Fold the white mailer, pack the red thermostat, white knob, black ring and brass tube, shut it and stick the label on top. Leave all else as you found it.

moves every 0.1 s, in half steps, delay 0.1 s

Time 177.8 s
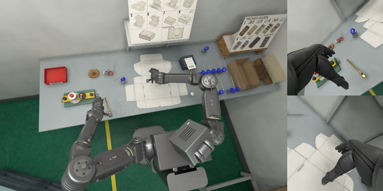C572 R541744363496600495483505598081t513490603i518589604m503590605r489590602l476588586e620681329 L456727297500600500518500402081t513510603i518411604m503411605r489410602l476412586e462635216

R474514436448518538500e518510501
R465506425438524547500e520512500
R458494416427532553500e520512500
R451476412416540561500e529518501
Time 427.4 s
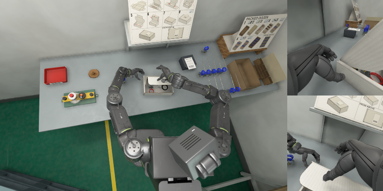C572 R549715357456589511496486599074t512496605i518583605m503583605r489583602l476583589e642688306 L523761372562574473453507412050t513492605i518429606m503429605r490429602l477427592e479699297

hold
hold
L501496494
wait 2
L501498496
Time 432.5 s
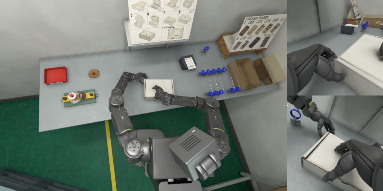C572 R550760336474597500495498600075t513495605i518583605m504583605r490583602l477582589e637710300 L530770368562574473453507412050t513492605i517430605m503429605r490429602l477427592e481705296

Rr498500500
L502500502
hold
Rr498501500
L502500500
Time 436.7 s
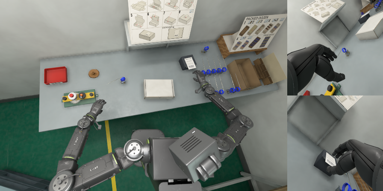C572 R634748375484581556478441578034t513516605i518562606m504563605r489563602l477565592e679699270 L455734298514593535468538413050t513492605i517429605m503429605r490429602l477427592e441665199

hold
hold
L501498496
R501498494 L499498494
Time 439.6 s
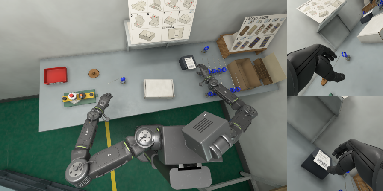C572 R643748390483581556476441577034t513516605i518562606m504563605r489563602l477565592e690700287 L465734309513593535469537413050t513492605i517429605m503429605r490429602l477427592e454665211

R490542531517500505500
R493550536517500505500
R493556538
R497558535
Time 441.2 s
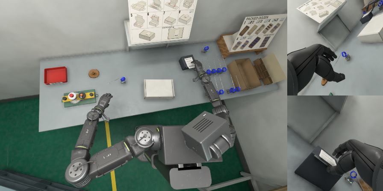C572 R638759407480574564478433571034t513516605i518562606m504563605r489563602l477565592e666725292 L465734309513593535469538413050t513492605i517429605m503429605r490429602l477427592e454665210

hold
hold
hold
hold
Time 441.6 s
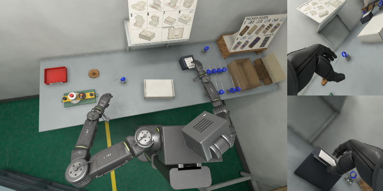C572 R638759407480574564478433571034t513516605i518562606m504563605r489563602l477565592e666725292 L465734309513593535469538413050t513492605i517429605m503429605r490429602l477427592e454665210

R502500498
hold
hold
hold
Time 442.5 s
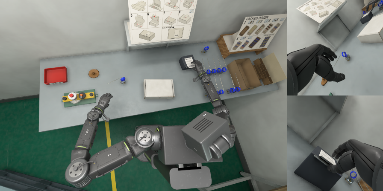C572 R638759407480574564478433571023t513522605i518556606m504558605r489558602l477561592e666725292 L465734309513593535469538413050t513492605i517429605m503429605r490429602l477427592e454665210

Rt500505500i500494500m500495500r500495500l500495500
Rt500506500i500494500m500495500r500495500l500495500
Rt500506500i500494500m500495500r500495500l500495500
Rt500501500i500493500m500495500r500495500l500494500
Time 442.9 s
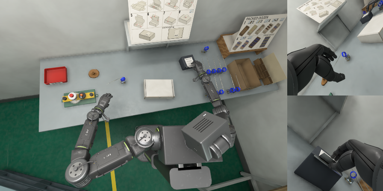C572 R638759407480574564478433571011t513527605i518549606m504552605r489552602l477555592e666725292 L465734309513593535469538413050t513492605i517429605m503429605r490429602l477427592e454665210

Ri500493499m500495500r500495500l500494500
R500498500i500495499m500495500r500495500l500494500
Rm500495500r500495500l500494500
Rt500505499m500500499r500493500l500493500
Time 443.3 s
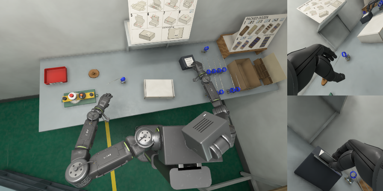C572 R638759407480574564478433571004t513527605i518542605m504546605r489546602l477548592e666725292 L465734309513593535469538413050t513492605i517429605m503429605r490429602l477427592e454665210

Rt500511497i500497499m500500499l500493500
hold
hold
R500498500t501509498i499496499m500499500r501498499
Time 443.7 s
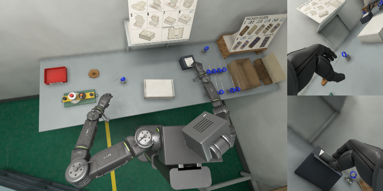C572 R638759407480574564478433571000t513531604i518541605m504545605r489540603l477541592e666725292 L465734309513593535469538413050t513492605i517429605m503429605r490429602l477427592e454665210

R500490500t501509498i499494498r501497499
R498478502t501509497i499493497m500498499
R497458507t501512496i499492497m500497499
R496442511t502513495i499491496m500497499
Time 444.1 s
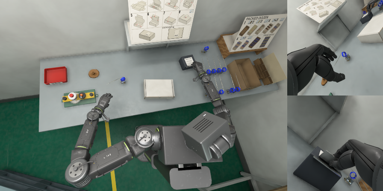C572 R638757407481574564478433571000t512532604i518541605m504544604r490538602l477540592e669721293 L465734309513593535469538413050t513492605i517429605m503429605r490429602l477427592e454665210

R498426511t502513495r500499499e556402538
R501416506t502514495i499489495m500497499e555394534
R508406490502500502500t502515494e558394517
R512408477t502516494i499489495m500496498e555406502
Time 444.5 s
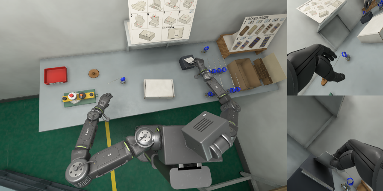C572 R637747409480574564478433571000t512533604i518541605m503543604r490537601l477540592e676709298 L465734309513593535469538413050t513492605i517429605m503429605r490429602l477427592e454665210

R510434478
R507464484
R503486493500500500500
hold
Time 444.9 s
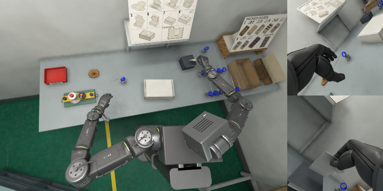C572 R638735406480573565479432570000t511533604i514541605m503543604r490537601l477540592e684697298 L465734309513593535469538413050t513492605i517429605m503429605r490429602l477427592e454665210

Ri502488494
hold
R479498488502502500500
R441498470502506500500
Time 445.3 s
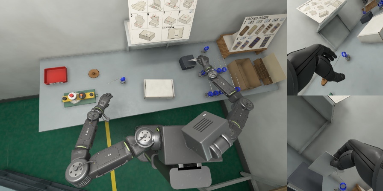C572 R638734407480573565479432570000t511533604i516541605m503543604r490537601l477540592e684697298 L465734309513593535469538413050t513492605i517429605m503429605r490429602l477427592e454665210

R406500455502510498500
R386502444502512498500e479494526
R379502442499512496500
R377502440501512496500
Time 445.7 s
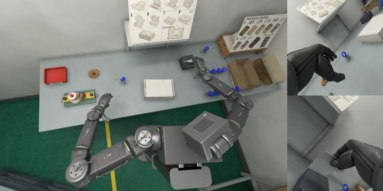C572 R623734400485572567482431570000t512533604i516541605m503543604r490537601l477540592e681696301 L465734309513593535469538413050t513492605i517429605m503429605r490429602l477427592e454665210

R379502440501512496500
R379502442502512498500e438528540
R379500442502514498500e429530542
R379500442502514498500e418534542
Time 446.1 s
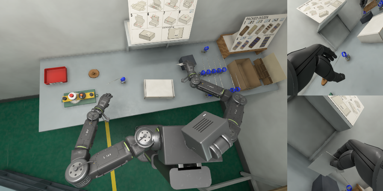C572 R603735391491572569486431571000t512533604i516541605m503543604r490537601l477540592e672700308 L465734309513593535469538413050t513492605i517429605m503429605r490429602l477427592e454665210

R399500450e427530534
R439500467500506498500
R474498483
hold
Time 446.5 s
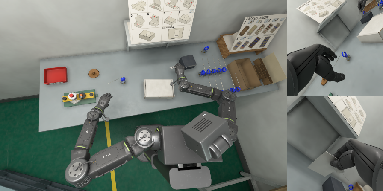C572 R588735384496572569489431571000t512533604i516541605m503543604r490537601l477540592e663704312 L465735309513593535469538413050t513492605i517429605m503429605r490429602l477427592e454665210

R502498498
hold
hold
B493505500
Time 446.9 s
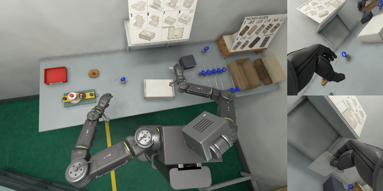C572 R587735384496572569489431571000t512533604i516541605m503543604r490537601l477540592e662704312 L465734309513593535469538413050t513492605i517429605m503429605r490429602l477427592e454665210

B482513500
B470522499
B461529499
Rt503516494i500489495m501495497 B456533499
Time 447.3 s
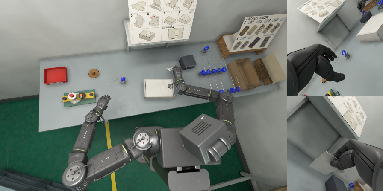C572 R582735375496572569489431572000t512533604i516541605m503543604r490537601l477540592e655704300 L460734301512593535469537412050t513492605i517429605m503429605r490429602l477427592e447665197

B455533499
B459530499
B467524499
B479516499
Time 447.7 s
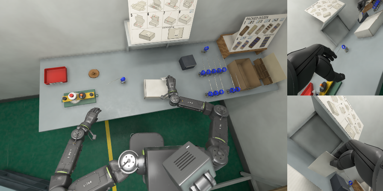C572 R568734354497572569489431571000t512533604i516541605m504543604r490537601l477540592e643704281 L445734279513592536469538413050t513492605i517429605m503429605r490429602l477427592e434665181

B491507500
hold
hold
hold
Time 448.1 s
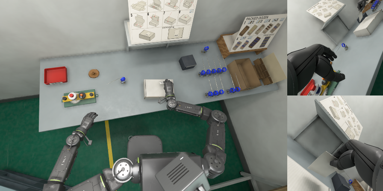C572 R566735350496572569489431571000t512533604i516541605m504543604r490537601l477540592e641704278 L444734276513593536469538413050t513492605i517429605m503429605r490429602l477427592e432665178

hold
hold
hold
hold
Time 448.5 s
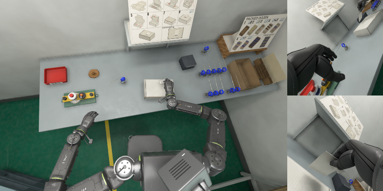C572 R566735351496572569489431571000t512533604i516541605m504543604r490537601l477540592e641704279 L444734276513593535469538413050t513492605i517429605m503429605r490429602l477427592e432665178

hold
R504514511502500502500
R503528518504500501500
R503542514
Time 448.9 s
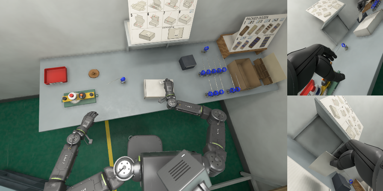C572 R566736352496572570489430571000t512533604i516541605m504543604r490537601l477540592e640705279 L444734277513593535469538413050t513492605i517429605m503429605r490429602l477427592e432665178

R502550502
R504550479
R506550458498500500500e501524485
R506550448e505522483
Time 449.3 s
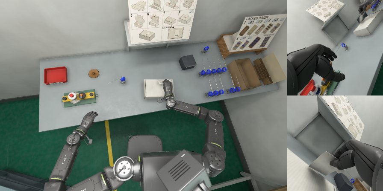C572 R566743353496571570489430570000t512533604i516541605m504543604r490537601l477540592e639708277 L444734277513593535469538413050t513492605i517429605m503429605r490429602l477427592e432665178

R506552448496500499500t503515494i500488494
R504552456494500499500
R503552465492500500500
R503550475490500500500
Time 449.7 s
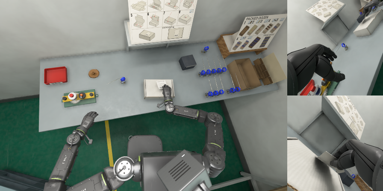C572 R567753344496573569489431572000t512533604i516541605m504543604r490537601l477540592e640713274 L444734277513593535469538413050t513492605i517429605m503429605r490429602l477427592e432665178

R503544483488500500500
R502528489
hold
R504506497
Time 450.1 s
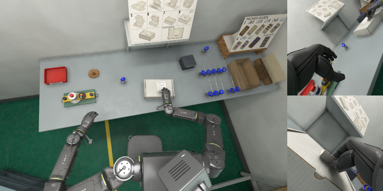C572 R567759341496576565489435575000t512533604i516541605m504542604r489538601l477540592e639715273 L444734277513593535469538413050t513492605i517429605m503429605r490429602l477427592e432665178

hold
hold
Rm500497499r501498499
R503498506487502498500t501508498i500493498m500499500r500499500
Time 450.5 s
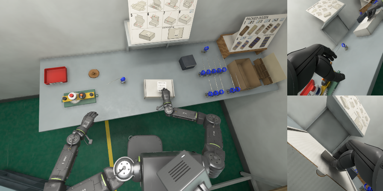C572 R567760341496577564489436576000t513533604i516541605m504541603r489538601l477540592e639715273 L444734276513593535469538413050t513492605i517429605m503429605r490429602l477427592e432665178

R502494512465502497500t499500500i500500501m500501500r499500500e501466524
R499492518444500496500t500499500i500501500r500501500l500501500e499448537
R499492525430500495500t500499500i500503500m500502500r500502500l500502500e492436544
R497494525424500496500t500499499i500506501m500503500r500503500l500503500e482436546
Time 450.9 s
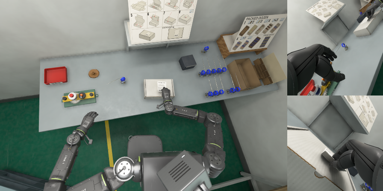C572 R567759343498588548489453587000t512531605i517541605m504542603r489539602l477541592e639708277 L444734277513593535469538413050t513492605i517429605m503429605r490429602l477427592e432665178

R497500527424500496500t500498499i500505500m500504500r500503500l500504500e470442544
R495504525426498498500t501492500i500514500m500510501r500509500l500511500e459448542
R490506524431500499500t501484500i500522497m500514502r500516501l500516500e447458541
R488506514445500500500t502477500i501524499m500515502r500523501l500520500e453472529
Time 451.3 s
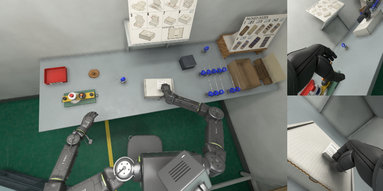C572 R567760346501600507488493599010t512527604i516549606m504549604r489545602l477549592e633700284 L444734276513593535469538413050t513492605i517429605m503429605r490429602l477427592e432665178

R492504501467500500500t502474498i501519499m500518501r500523500l500518500e471482518
R497502486t502471496i501522501m500520501r501517500l499517499e494494503
R500504478498500500500t502467494i501530500m500527501r501518500l500519496
R504506477t501484498i502532497m500526500r500519500l500517494
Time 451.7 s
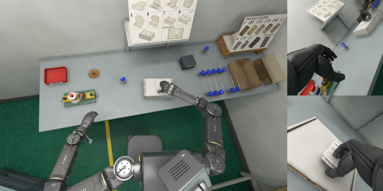C572 R565760346500599489488511599059t514496603i517568605m503568605r489572603l477572592e630697286 L444734277513593535469538413050t513492605i517429605m503429605r490429602l477427592e432665178

R504508481t500498501i502527494m500526497r500514499l500512494
R505508485t499505503i501513496m500525497r500509499
R506508489t498504502i500497501m500523496
R507500493i499493503m500517497
